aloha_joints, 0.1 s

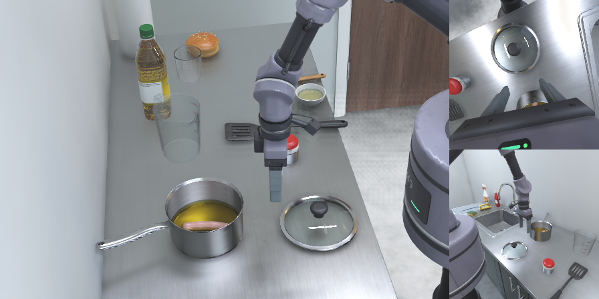R joints 11 44 113 -6 26 -10, 446 -83 139, 1 0 -100, 15 99 0, 75. Torso joints 361. Camera 612 1128 1254, -4 -77 -64, -99 10 -6
[0.199, 0.761, 1.975, -0.106, 0.457, -0.176, 0.68, 0.361]

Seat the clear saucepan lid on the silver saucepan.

[0.217, 0.728, 2.141, -0.073, 0.317, -0.156, 0.68, 0.361]
